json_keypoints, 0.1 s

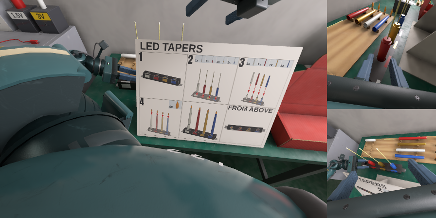R 422 241 321, 17 75 -64, 88 -41 -25, 110. L 318 474 71, 76 -48 -43, -53 -85 0, 34. Base. Head 46 52. Camera 82 54 431, 43 45 -78, 72 -70 0
{"right": {"points": [402.0, 151.6, 398.3, 365.0, 267.9, 337.3, 478.8, 214.3, 304.5]}, "left": {"points": [226.1, 531.9, 123.3, 303.2, 451.4, 71.2, 332.2, 497.3, 71.4]}, "base": [0.0, 0.0, 0.000], "head": [0.801, 0.900]}

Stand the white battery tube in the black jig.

{"right": {"points": [402.0, 151.6, 398.2, 365.1, 267.9, 337.2, 478.9, 214.3, 304.5]}, "left": {"points": [229.3, 543.8, 133.5, 302.7, 465.7, 73.1, 332.0, 511.5, 74.0]}}
